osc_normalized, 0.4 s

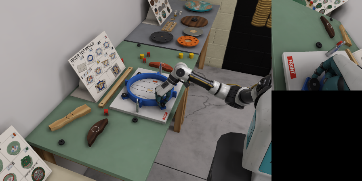R 480 -382 49, 0 1 -100, 70 71 1, 11, tips 8 28 125, 21 64 126, 7 45 70, -10 42 61, -21 41 56. Base. Camera 203 648 970, 31 -72 -61, -92 -39 -1

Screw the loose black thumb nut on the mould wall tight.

[0.000, 0.000, 0.000, 0.000, 0.000, 0.000, 1.00, -0.002, -0.091, 0.018, -0.025, 0.090, 0.024, 0.000, 0.000, 0.000, 0.000, 0.000, 0.000, 0.000, 0.000, 0.000, 0.000, 0.000, 0.000]
